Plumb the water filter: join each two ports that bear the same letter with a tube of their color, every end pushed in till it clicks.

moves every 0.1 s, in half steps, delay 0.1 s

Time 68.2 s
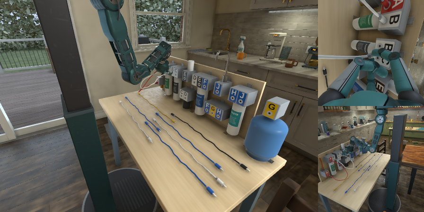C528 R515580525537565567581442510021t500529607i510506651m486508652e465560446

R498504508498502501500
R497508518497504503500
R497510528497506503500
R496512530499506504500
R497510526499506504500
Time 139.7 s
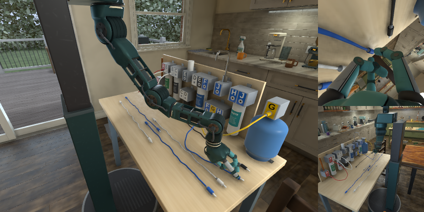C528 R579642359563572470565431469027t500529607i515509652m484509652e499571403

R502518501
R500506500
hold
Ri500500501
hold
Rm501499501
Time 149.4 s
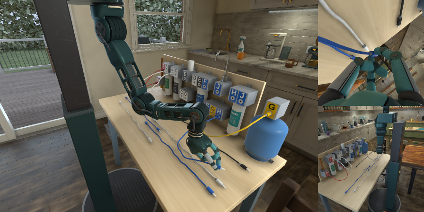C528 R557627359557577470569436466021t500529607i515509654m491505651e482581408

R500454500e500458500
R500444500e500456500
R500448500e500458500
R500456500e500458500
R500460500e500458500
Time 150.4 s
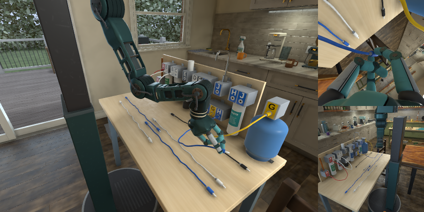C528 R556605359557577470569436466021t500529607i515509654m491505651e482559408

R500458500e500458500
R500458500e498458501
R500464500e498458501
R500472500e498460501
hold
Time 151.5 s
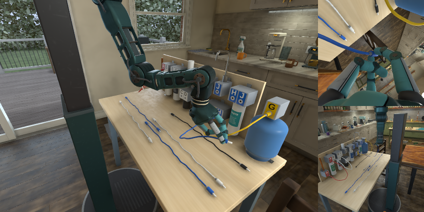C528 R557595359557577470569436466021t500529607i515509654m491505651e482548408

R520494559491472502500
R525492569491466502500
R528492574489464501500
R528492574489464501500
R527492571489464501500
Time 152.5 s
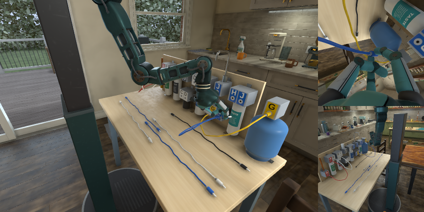C528 R571588396568573496571435526021t500529607i515509654m491505651e483550421

R530466568488464497500
R530462566488464497500
R528462559489468495500
R524466552491472496500
R518474540493478496500
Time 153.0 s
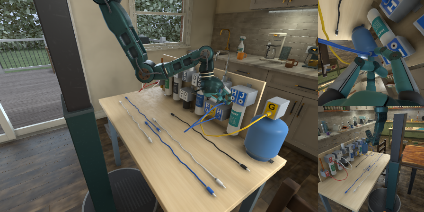C528 R578580412570571508559437550021t500529607i515509654m491505651e486549425

R513480530495484497500
R508488517
R504494507498496499500
hold
hold
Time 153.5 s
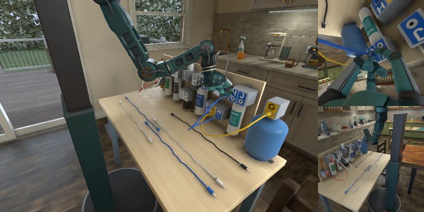C528 R580576417570571512552438558021t500529607i515509654m491505651e488548427

hold
hold
hold
R501508502499498502500
R505516505499496504500
R507522506497494505500
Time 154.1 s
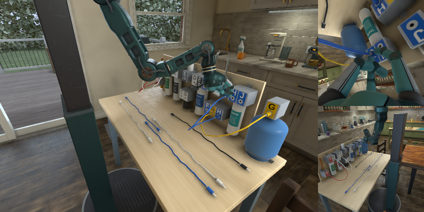C528 R581578418569571513552439559021t500529607i515509654m491505651e488548427

R509526506496492507500
R511522507497494505500
R511514507497496503500
R509508506
R509502506
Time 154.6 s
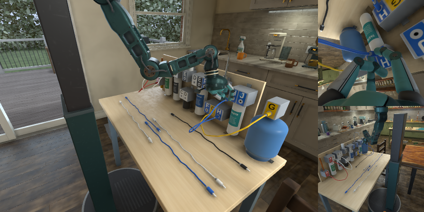C528 R583583419565574514552443563021t500529607i515509654m491505651e491547427

R511500507
R511498507
R509500506
R507500504
hold
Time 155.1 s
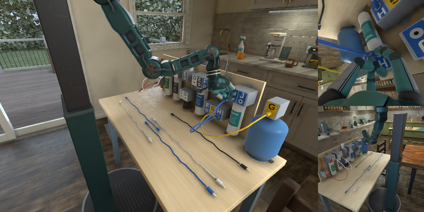C528 R585583421565574514552443563021t500529607i515509654m491505651e493546428

hold
hold
R496500499
R493500496
R489500493
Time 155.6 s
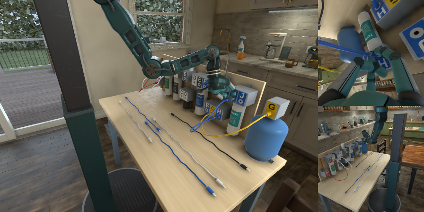C528 R585583421565574514552443563021t500529607i515509654m491505651e492546428

R491500496
R495500497
R498498499
hold
hold
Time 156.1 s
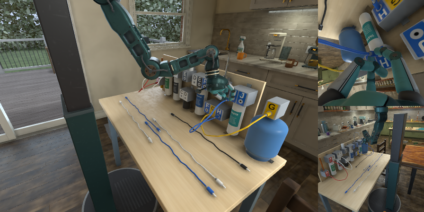C528 R584583420565574514552443563021t500529607i515509654m491505651e491547427

hold
R500500500
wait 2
R500500500500498500500
R500502500
R502504501500496500500
R504504501
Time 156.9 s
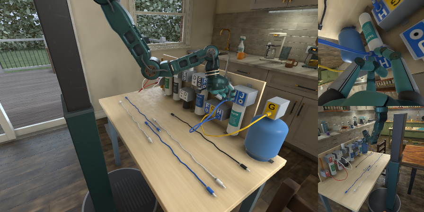C528 R584583420565574515551443564021t500529607i515509654m491505651e491547427

R506500502
R507500504
R509500506
R509500506
hold
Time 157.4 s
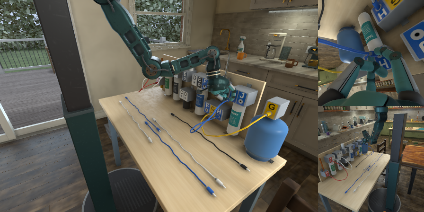C528 R585583421565574515550443564021t500529607i515509654m491505651e493546428

hold
R498500499
R493500496
R491502494
R491500494
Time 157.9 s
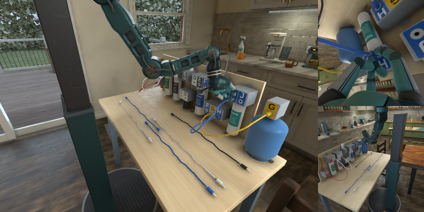C528 R585583420565574515550443565021t500529607i515509654m491505651e492546427

R495498497
hold
hold
hold
R499500502499500502500
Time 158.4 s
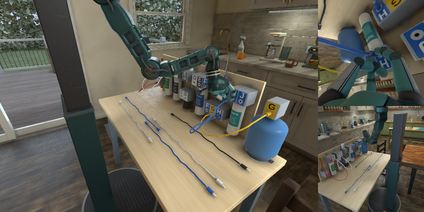C528 R584583420565574515550443565021t500529607i515509654m491505651e492546427

R499496502
R499494502499500502500
R499496502499500504500
R503498505
R507500506
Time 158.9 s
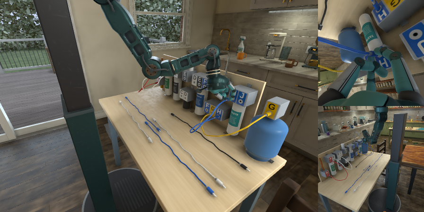C528 R584583420563576515552444565021t500529607i515509654m491505651e493546427

R507500504
R507500504
hold
hold
hold
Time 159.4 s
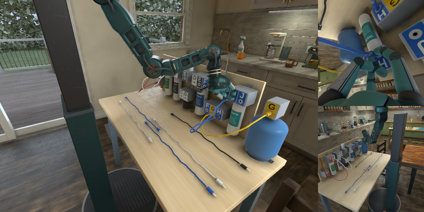C528 R585583421563576515552444565021t500529607i515509654m491505651e494545428

hold
R502498501
R499498498
R495500497
R491500496
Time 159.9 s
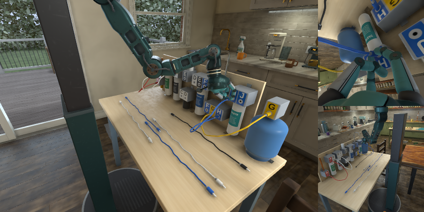C528 R584583420563576515552444565021t500529607i515509654m491505651e493545428

R493500496
hold
hold
hold
hold
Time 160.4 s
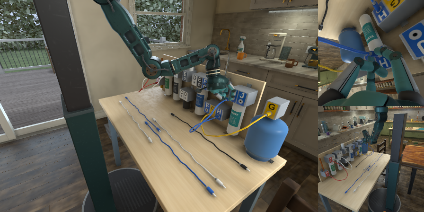C528 R583583420563576515552444565021t500529607i515509654m491505651e493546427

R500502500
R502504501
hold
R505500503
R507500506
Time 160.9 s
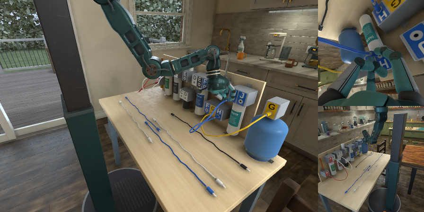C528 R584583420563576515552444565021t500529607i515509654m491505651e493546427

R509500506
R507500504
hold
hold
hold
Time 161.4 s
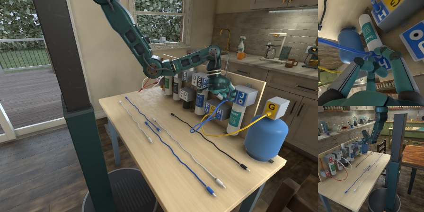C528 R585583421563576515552444565021t500529607i515509654m491505651e494545428

hold
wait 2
R502500501
R499500498
R495500497
R493500496
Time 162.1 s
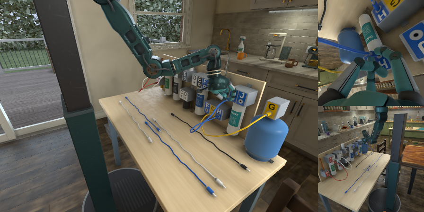C528 R585583420563576515552444565021t500529607i515509654m491505651e493546428

R493500496
hold
hold
hold
hold
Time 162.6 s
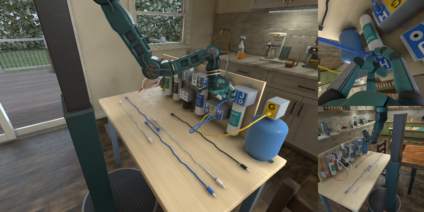C528 R583583420563576515552444565021t500529607i515509654m491505651e492546427

hold
hold
R500498500
hold
R502498501
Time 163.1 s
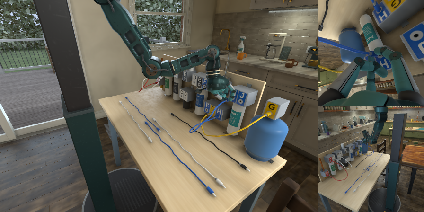C528 R584583420563576515552444565021t500529607i515509654m491505651e492546427

R504498499
R506496502
R508498502
R507498504
R507500504
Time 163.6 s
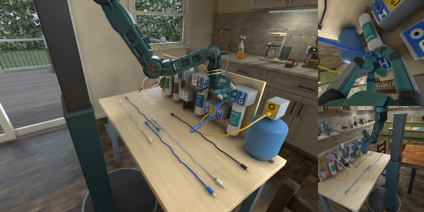C528 R585583420563576515552444565021t500529607i515509654m491505651e494545427

R507500506
hold
hold
hold
R499500498
R495500497
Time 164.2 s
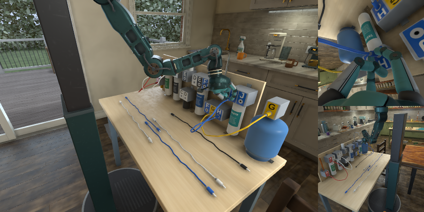C528 R586583421563576515552444565021t500529607i516509654m491505651e494545428

R491500494
R491498494
R493500496
hold
hold
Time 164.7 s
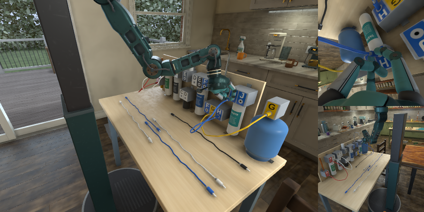C528 R584583420563576515552444565021t500529607i516509654m491505651e493546427

hold
hold
hold
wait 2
R500502500
R502504501
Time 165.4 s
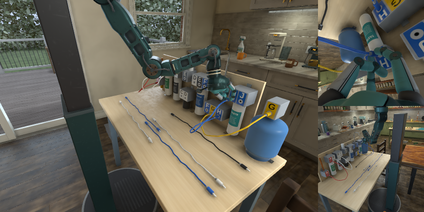C528 R584583420563576515552444565021t500529607i516509654m491505651e493546427

R501504502498502501500
R505502503
R507500504
R507500504
R507498506
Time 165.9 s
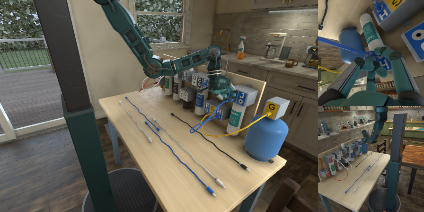C528 R585584420563577513553445565021t500529607i516509654m491505650e494545428

hold
hold
R507500504
hold
hold
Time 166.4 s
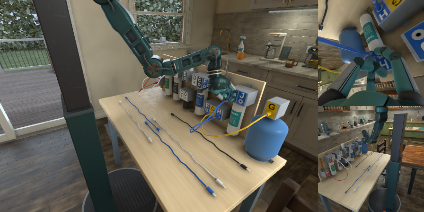C528 R585584420563577513553446565021t500529607i516509654m492505650e494545428

hold
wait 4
R503500503
R500500500
R497500497
R495500497
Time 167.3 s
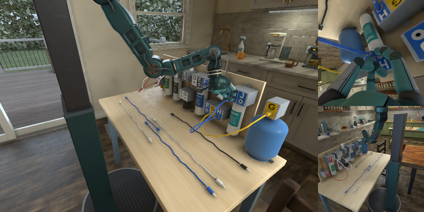C528 R585584420563577514553445565021t500529607i516509654m491505650e494545428

R495500497
hold
hold
hold
hold
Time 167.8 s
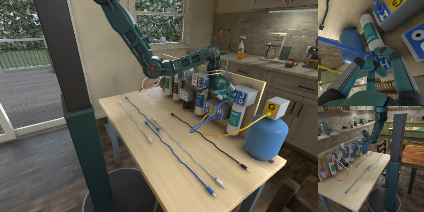C528 R584583420563576514553445565021t500529607i516509654m491505650e493545427

hold
hold
hold
R498496501
R497494503
R499494504
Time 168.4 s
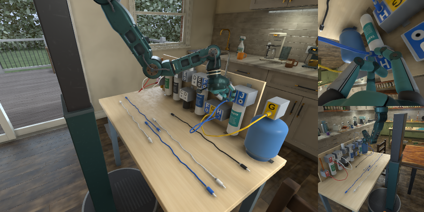C528 R584583420563576514553445565021t500529607i516509654m491505650e493546428

R501496504
R505496505
R507498506
R507498504
R507500504
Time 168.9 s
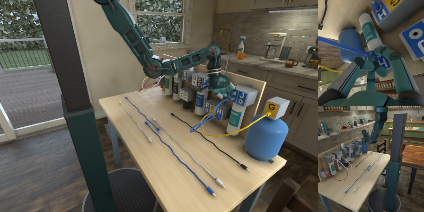C528 R585582421563577513553445565021t500529607i516509654m491505650e494545428

hold
hold
hold
hold
R503498503
R498498499
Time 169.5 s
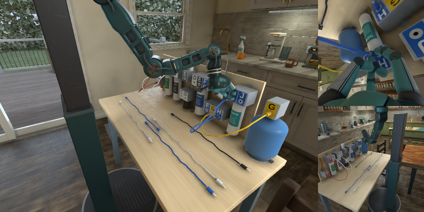C528 R585582421563577513553445565021t500529607i516509654m492505650e494545428

R497500497
R493502496
hold
hold
hold
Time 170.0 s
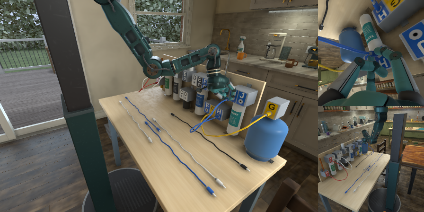C528 R584582420563576514553445565021t500529607i516509654m491505650e493546428

hold
hold
R501502498502498501500
R502502499
hold
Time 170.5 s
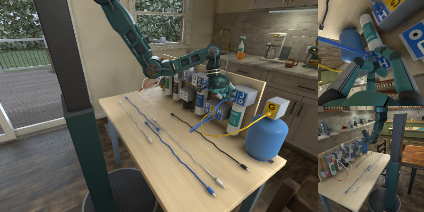C528 R584583420563576515552445565021t500529607i516509654m491505650e493545427

R504500501
R507500504
R509500504
R507500504
R503500503
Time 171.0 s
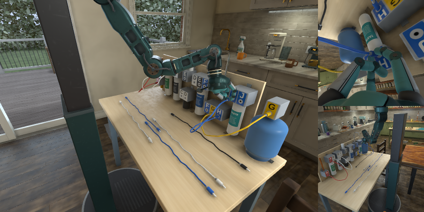C528 R585583421563577515552445565021t500529607i516509654m491505650e495545428

R502498501
hold
hold
hold
R507500506
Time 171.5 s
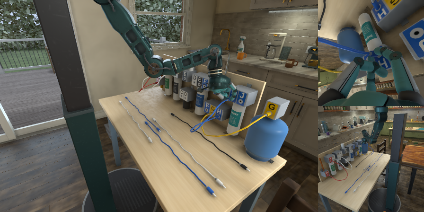C528 R586583421563577515552445565021t500529607i516509654m491505650e495545428

R514500510
R519500513
R525500515
R525500515
R526498517
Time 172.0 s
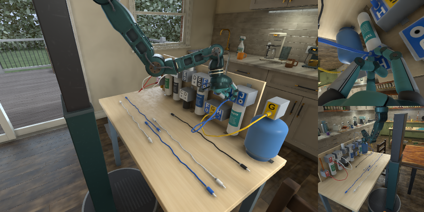C528 R588583422562577514553445565021t500529607i516509653m492505650e498543428

R526496517
hold
R512508509
R509512506i483490490
R511514505
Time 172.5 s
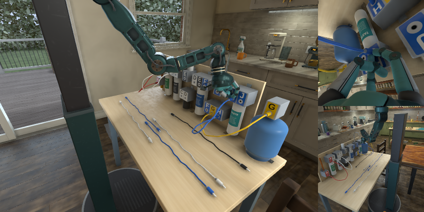C528 R590581424563576515552445565016t500529607i511507651m494504649e499542429

R512514501
R512512501i484491491
R512510501
hold
R512512503500500500500
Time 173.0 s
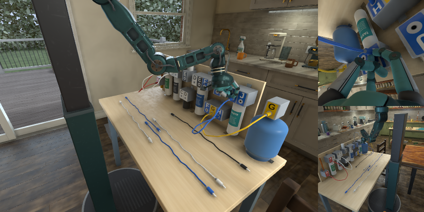C528 R590581424563576515552444565016t500529607i512507651m494504649e499542429

R506512500
R501512496
R496510493
R490510491
R490510491
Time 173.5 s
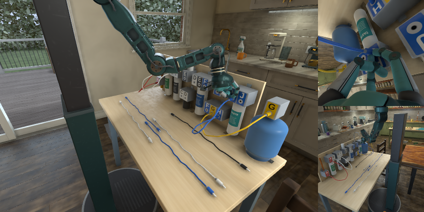C528 R590581424564575516551444565016t500529607i511507652m494503649e497543428

hold
R490512491
hold
R494514492i502501499m495503501
Ri512507500m485508502
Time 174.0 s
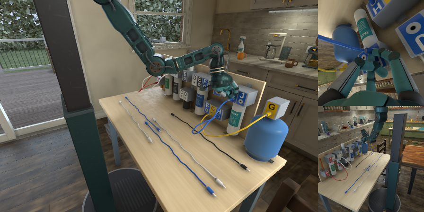C528 R589581423564575516550443565014t500529607i511506652m497502647e497543428

Ri513508499m487508500
Ri514508500m486508501
Ri504502501m492505503
Ri496498502m497502504
Ri493496501m502499503
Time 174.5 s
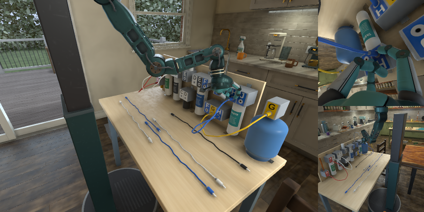C528 R588583422563576515552444565037t500529607i524514652m480512650e497543428

Rm503498502
hold
Ri498499500
hold
hold
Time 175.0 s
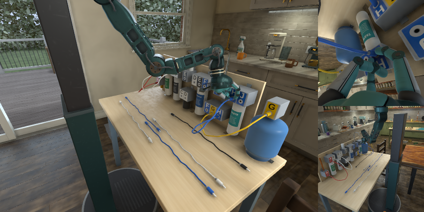C528 R588583422563576515552444565030t500529607i518510652m482510652e497543428

hold
hold
R496504499500508500500
R494506498500514500500
R492508500500516500500
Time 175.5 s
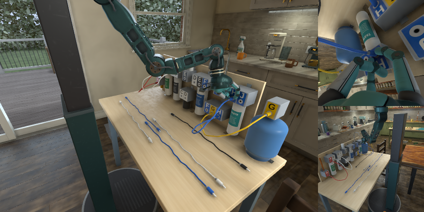C528 R588583422563576513554444563030t500529607i517510652m482510652e496544429

R494506500500514500500
hold
R498502499500504500500
hold
R500500500
